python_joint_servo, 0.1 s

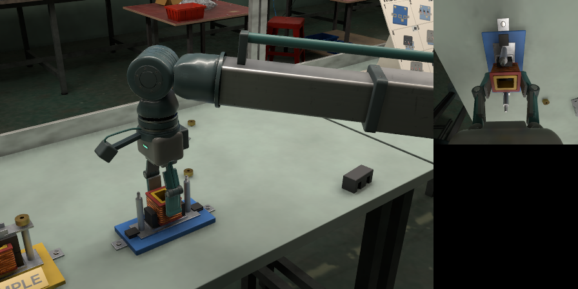R joints 8 95 188 196 0 -95 136, 881 -122 857, -1 0 -100, 58 -81 -1, 52. Torso joints 528. Base. Camera 789 571 1303, 0 -90 -44, -100 0 0
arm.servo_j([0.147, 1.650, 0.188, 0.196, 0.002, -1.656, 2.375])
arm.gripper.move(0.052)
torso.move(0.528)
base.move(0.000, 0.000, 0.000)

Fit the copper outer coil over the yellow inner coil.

arm.servo_j([0.146, 1.651, 0.188, 0.196, 0.001, -1.656, 2.376])
arm.gripper.move(0.063)
